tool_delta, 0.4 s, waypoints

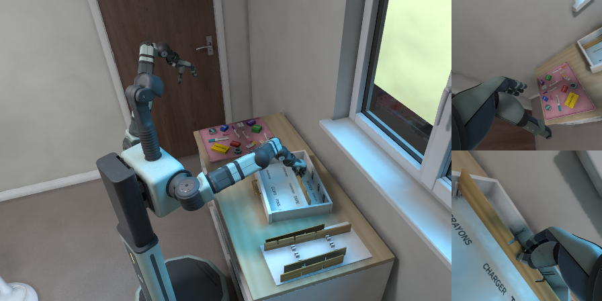R 256 1199 1345, 2 100 2, 96 -3 29, 0, tips 13 33 104, 18 47 105, 3 45 105, -11 42 102. L -259 774 1627, 0 100 0, -77 0 -64, 81, tips 13 10 103, 18 -89 104, 3 -89 105, -11 -90 102. Base. Camera 2025, -5 60 79, 100 9 0

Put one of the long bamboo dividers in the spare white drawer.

R500500504500500500500t499516493i499490496m501496498r500497499 L501500500500500500500 B500500500
